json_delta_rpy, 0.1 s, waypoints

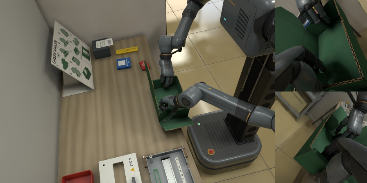R 402 -98 843, 24 -4 -97, 4 100 -3, 18, tips 16 30 123, 25 64 125, 6 64 124, -13 40 66. L 445 100 837, 26 11 -96, -40 92 0, 26, tips 17 -25 123, 25 -67 125, 6 -67 124, -13 -40 69. Base. Camera 607 727 1776, -3 -65 -76, -98 18 -12

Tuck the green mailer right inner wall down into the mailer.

{"right": {"position": {"x": 1.0, "y": -0.1, "z": -2.5}, "rotation": {"roll": 0.4, "pitch": 0.6, "yaw": 0.0}, "thumb": {"thumb_x": 1.0, "thumb_y": 1.0, "thumb_z": 0.0}, "index": {"index_x": 0.0, "index_y": -1.0, "index_z": 0.0}, "middle": {"middle_x": 0.0, "middle_y": -1.0, "middle_z": 0.0}, "ring": {"ring_x": -0.1, "ring_y": 0.2, "ring_z": 0.9}}, "left": {"position": {"x": 0.2, "y": 3.5, "z": -7.9}, "rotation": {"roll": 0.2, "pitch": 1.0, "yaw": 0.1}, "thumb": {"thumb_x": 0.0, "thumb_y": 0.4, "thumb_z": 0.1}, "index": {"index_x": 0.3, "index_y": -0.4, "index_z": 0.0}, "middle": {"middle_x": 0.0, "middle_y": 0.3, "middle_z": 0.0}, "ring": {"ring_x": 0.0, "ring_y": -0.9, "ring_z": 4.2}}}
